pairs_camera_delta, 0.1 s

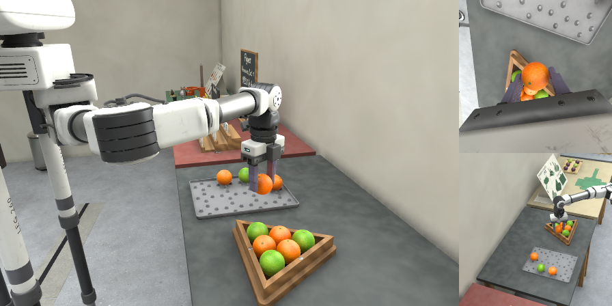R 85 77 837, 1 93 37, 75 -25 62, 52. Base. Camera 1325, -2 -93 -37

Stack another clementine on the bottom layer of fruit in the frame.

position x=+22 y=+13 z=-46 rotation rx=-0.2 ry=+0.1 rz=-0.1 grip=-2
